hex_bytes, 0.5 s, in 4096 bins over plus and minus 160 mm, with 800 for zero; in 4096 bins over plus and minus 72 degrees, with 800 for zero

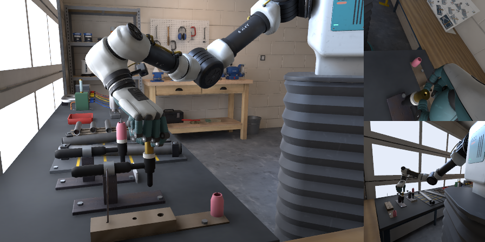R -75 193 631, 0 100 0, 83 0 -56, 6, tips 17 31 106, 19 61 107, 6 43 71, -9 41 63, -21 39 57. Base. Camera 320, 0 20 98, 100 0 0

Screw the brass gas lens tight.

81C7D67FA801802D72FFF8028108048007E88038018017CD7F980B7C87FA80B7D6800800800
